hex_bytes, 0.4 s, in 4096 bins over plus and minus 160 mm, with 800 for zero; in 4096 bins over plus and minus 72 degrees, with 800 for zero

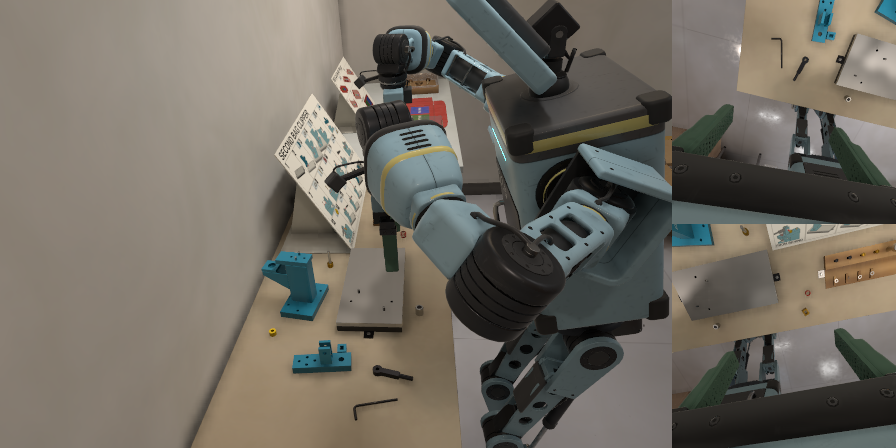R 105 469 1212, 1 100 0, 12 -1 99, 110. L 47 469 696, 2 100 -1, 13 1 99, 110. Base. Camera 851, -6 52 86, 99 11 0

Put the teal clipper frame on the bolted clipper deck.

80080080080080080000080080080080080080000097AA047E7
